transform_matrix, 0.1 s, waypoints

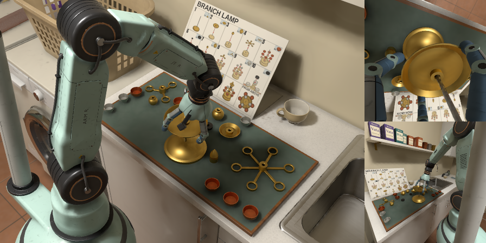R 356 -33 138, 7 25 -97, 24 94 25, 123, tips 0 -51 149, 72 31 147, -72 31 147. Base. Camera -315 -627 1014, 53 49 -69, 68 -73 0
matrix: -0.968 0.241 0.066 0.356 0.250 0.937 0.246 -0.033 -0.003 0.255 -0.967 0.138; gripper: 0.123; thumb: 0.000 -0.051 0.149; index: 0.072 0.031 0.147; middle: -0.072 0.031 0.147
base: 0.000 0.000 0.000

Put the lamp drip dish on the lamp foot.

matrix: -0.969 0.243 0.053 0.355 0.249 0.951 0.181 -0.034 -0.006 0.189 -0.982 0.084; gripper: 0.109; index: 0.049 0.028 0.152; middle: -0.048 0.028 0.152
base: 0.000 0.001 0.001
